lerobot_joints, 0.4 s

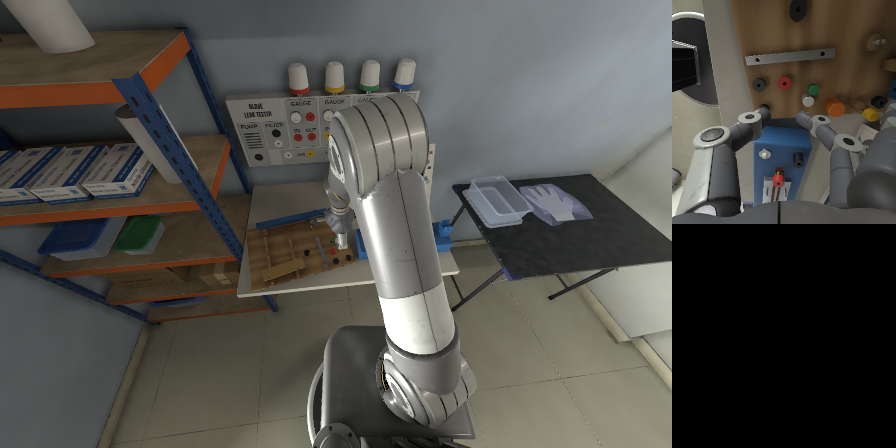R joints -32 31 -16 115 3 41 -15, 519 154 943, 0 0 -100, 98 20 0, 34, tips 0 -30 176, 30 125 156, 0 27 178, -30 123 159. Torso joints 821. Base. Camera 15 158 1683, 61 1 -79, 2 -100 0
{"j1.pos": -31.8, "j2.pos": 31.1, "j3.pos": -15.6, "j4.pos": 115.2, "j5.pos": 2.8, "j6.pos": 41.2, "j7.pos": -14.8, "grip.pos": 22, "thumb_x.pos": 0.0, "thumb_y.pos": -30.2, "thumb_z.pos": 175.8, "index_x.pos": 30.3, "index_y.pos": 124.9, "index_z.pos": 156.5, "middle_x.pos": 0.0, "middle_y.pos": 27.2, "middle_z.pos": 178.3, "ring_x.pos": -30.3, "ring_y.pos": 122.9, "ring_z.pos": 158.6, "t1.pos": 820.7, "forward.pos": 0.0, "left.pos": 0.0, "turn_left.pos": 0.0}

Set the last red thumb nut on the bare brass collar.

{"j1.pos": -26.3, "j2.pos": 33.7, "j3.pos": -6.2, "j4.pos": 114.5, "j5.pos": -3.2, "j6.pos": 37.3, "j7.pos": -37.1, "grip.pos": 22, "thumb_x.pos": 0.0, "thumb_y.pos": -29.5, "thumb_z.pos": 176.1, "index_x.pos": 30.3, "index_y.pos": 123.9, "index_z.pos": 156.8, "middle_x.pos": 0.0, "middle_y.pos": 26.7, "middle_z.pos": 177.9, "ring_x.pos": -30.3, "ring_y.pos": 125.1, "ring_z.pos": 156.8, "t1.pos": 820.7, "forward.pos": 0.0, "left.pos": 0.0, "turn_left.pos": 0.0}
